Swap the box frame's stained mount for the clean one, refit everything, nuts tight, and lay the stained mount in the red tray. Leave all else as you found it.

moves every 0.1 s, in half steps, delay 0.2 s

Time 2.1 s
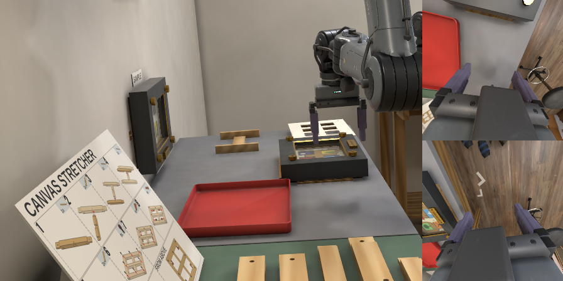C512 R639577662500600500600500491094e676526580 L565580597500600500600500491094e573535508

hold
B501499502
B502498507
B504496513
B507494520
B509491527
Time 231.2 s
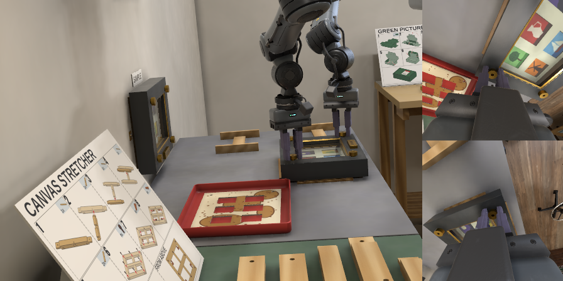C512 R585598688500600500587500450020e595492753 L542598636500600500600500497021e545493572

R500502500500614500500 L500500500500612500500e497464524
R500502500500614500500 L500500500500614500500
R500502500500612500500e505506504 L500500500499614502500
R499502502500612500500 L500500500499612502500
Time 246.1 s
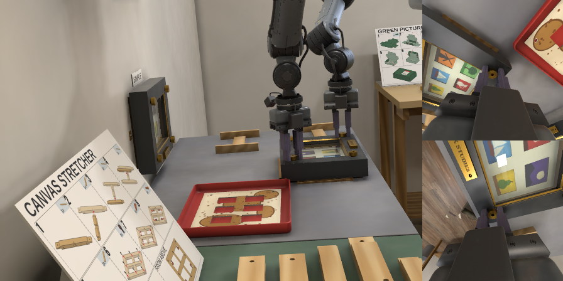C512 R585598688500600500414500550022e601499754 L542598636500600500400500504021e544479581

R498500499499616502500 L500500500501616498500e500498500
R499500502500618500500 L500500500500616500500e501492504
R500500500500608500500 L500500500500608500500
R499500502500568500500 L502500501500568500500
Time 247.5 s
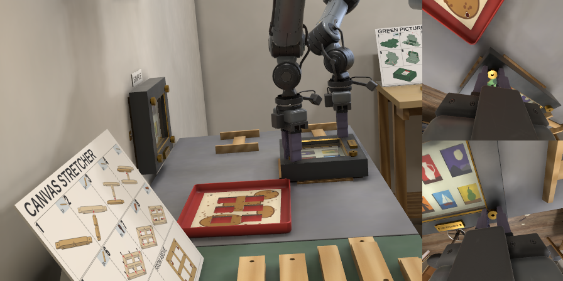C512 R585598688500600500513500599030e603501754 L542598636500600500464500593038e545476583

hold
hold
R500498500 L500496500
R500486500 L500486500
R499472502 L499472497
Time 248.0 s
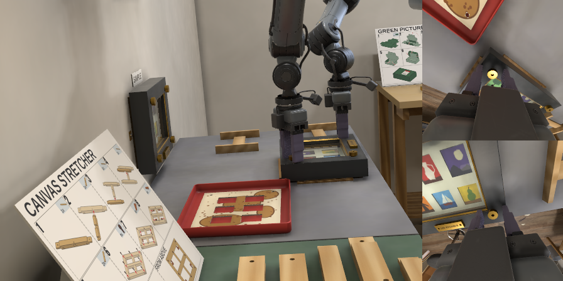C512 R585598688500600500513500599043e603501754 L542598636500600500464500593044e545476583

R498454514 L495452488
R496440526 L493438475
R494436538 L489438463
R496444545 L486446458
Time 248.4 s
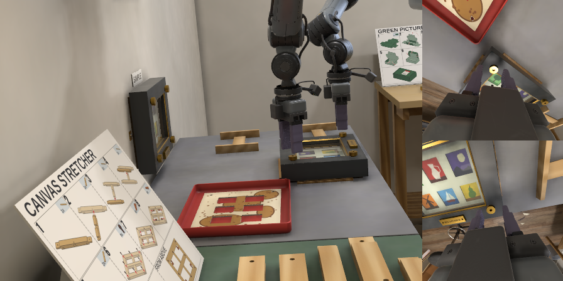C512 R585588691500600500513500599043e606496757 L541588633499600500464500593044e544468579

R496460539 L489458463
R496474526 L493472475
R498486514 L496488486
hold
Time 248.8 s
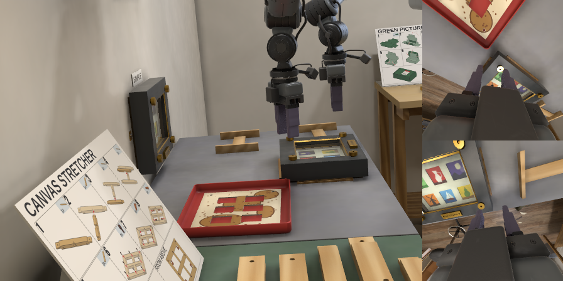C512 R584579699500600500513500599043e613489762 L539579626499600500464499593044e543459570

hold
L500500500
hold
hold
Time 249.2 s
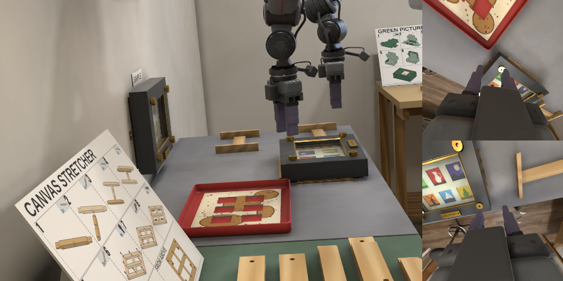C512 R584578700500600500513500599043e614488762 L539578625500600500464500593044e543459569

hold
hold
hold
hold
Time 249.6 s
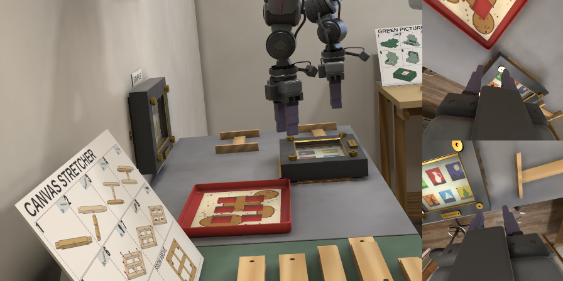C512 R584578700500600500513500599043e614488762 L539578625500600500464500593044e543459570

hold
hold
hold
hold
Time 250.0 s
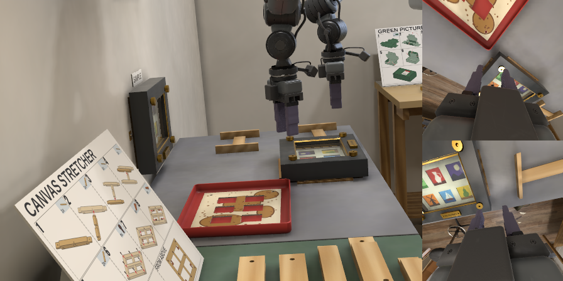C512 R584578700500600500513500599043e614488762 L539578625500600500464500593044e543459570

done
